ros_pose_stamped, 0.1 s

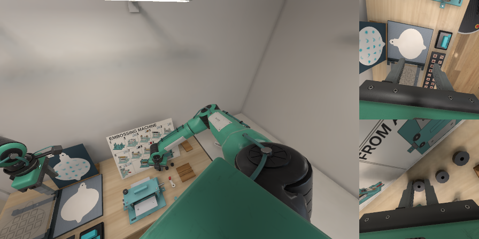R 522 -257 15, 0 0 -100, -75 -66 0, 22. L 608 158 333, 0 0 -100, -95 31 0, 59. Base. Camera 118 -59 843, 54 -52 -66, -69 -73 0
right_pose: {position: {x: 0.5216, y: -0.2569, z: 0.0150}, orientation: {x: -0.912, y: 0.410, z: 0.000, w: 0.001}}
right_gripper: {position: 0.0223}
left_pose: {position: {x: 0.6082, y: 0.1575, z: 0.3331}, orientation: {x: -0.589, y: 0.808, z: -0.001, w: 0.001}}
left_gripper: {position: 0.0595}
base: {forward: 0.0000, left: 0.0000, turn_left: 0.000}

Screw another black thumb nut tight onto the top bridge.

right_pose: {position: {x: 0.5212, y: -0.2572, z: 0.0185}, orientation: {x: -0.914, y: 0.406, z: 0.000, w: 0.001}}
right_gripper: {position: 0.0000}
left_pose: {position: {x: 0.6082, y: 0.1574, z: 0.3331}, orientation: {x: -0.589, y: 0.808, z: -0.001, w: 0.001}}
base: {forward: 0.0000, left: 0.0001, turn_left: 0.000}
